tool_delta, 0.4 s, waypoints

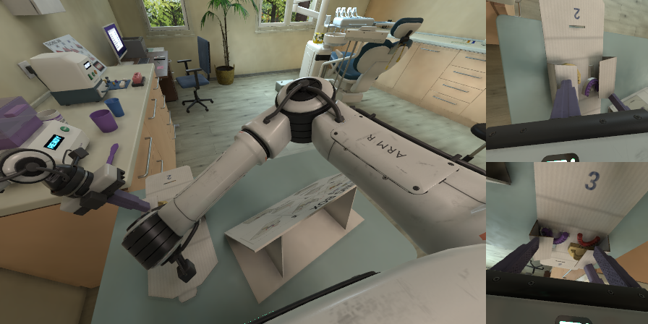R -196 454 223, -27 82 51, -88 1 -48, 120. L -301 450 261, 37 91 20, 80 -42 43, 0. Base. Camera 1368, 0 70 71, 100 0 0

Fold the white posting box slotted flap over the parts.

R503499504500501502500 L518506489502502517500 B500500500
